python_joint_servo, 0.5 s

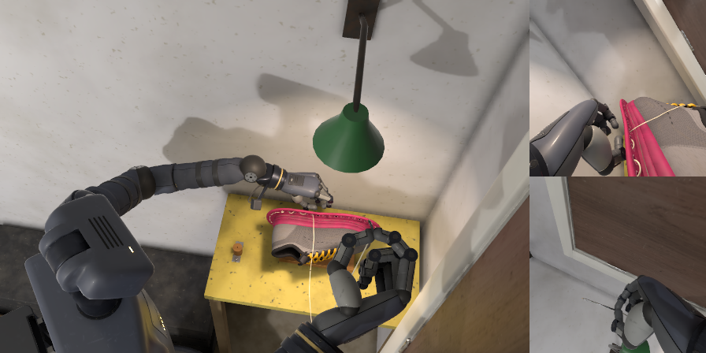R joints 119 52 -28 102 67 -80 130, 379 -260 943, 52 79 32, 83 -56 2, 0, tips 16 39 106, 19 51 109, 6 43 69, -10 41 61, -21 39 56. L joints 34 35 -34 95 63 -36 -14, 636 111 209, 39 -39 -83, -65 53 -55, 5, tips 17 -32 106, 18 -62 108, 7 -43 74, -10 -41 66, -22 -39 60. Torso joints 768. Base. Camera 119 -448 1487, 28 47 -83, 87 -50 1
right.servo_j([2.072, 0.900, -0.495, 1.781, 1.161, -1.393, 2.278])
right.gripper.move(0.000)
right.move_thumb(0.016, 0.039, 0.106)
right.move_index(0.019, 0.051, 0.109)
right.move_middle(0.006, 0.043, 0.069)
right.move_ring(-0.010, 0.041, 0.061)
right.move_little(-0.021, 0.039, 0.056)
left.servo_j([0.591, 0.605, -0.598, 1.666, 1.099, -0.629, -0.239])
left.gripper.move(0.005)
left.move_thumb(0.017, -0.032, 0.106)
left.move_index(0.018, -0.062, 0.108)
left.move_middle(0.007, -0.043, 0.074)
left.move_ring(-0.010, -0.041, 0.066)
left.move_little(-0.022, -0.039, 0.060)
torso.move(0.768)
base.move(0.000, 0.000, 0.000)

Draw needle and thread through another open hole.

right.servo_j([1.964, 0.954, -0.574, 1.987, 1.246, -1.464, 2.293])
right.move_thumb(0.018, 0.044, 0.104)
right.move_index(0.020, 0.046, 0.106)
right.move_middle(0.006, 0.044, 0.069)
left.servo_j([0.592, 0.605, -0.597, 1.667, 1.100, -0.631, -0.238])
left.gripper.move(0.006)
left.move_middle(0.007, -0.044, 0.074)
left.move_little(-0.021, -0.039, 0.060)
torso.move(0.767)
